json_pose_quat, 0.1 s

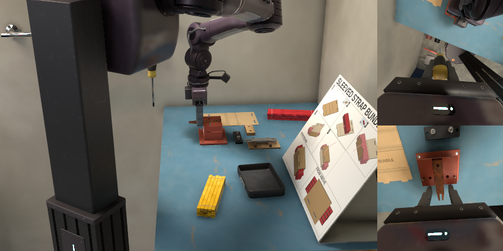R 441 18 67, 0 0 -100, -82 -57 0, 41. L 379 158 268, 0 0 -100, -64 -77 0, 29. Base. Camera -843 -795 707, 76 51 -40, 55 -84 -2
{"right": {"position": [0.441, 0.018, 0.067], "rotation": [0.001, 0.886, -0.464, 0.003], "gripper": 0.041}, "left": {"position": [0.379, 0.158, 0.268], "rotation": [0.001, 0.941, -0.339, 0.000], "gripper": 0.029}, "base": [0.000, 0.000, 0.000]}

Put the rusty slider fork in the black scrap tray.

{"right": {"rotation": [0.001, 0.885, -0.465, 0.003], "gripper": 0.001}, "left": {"gripper": 0.000}}
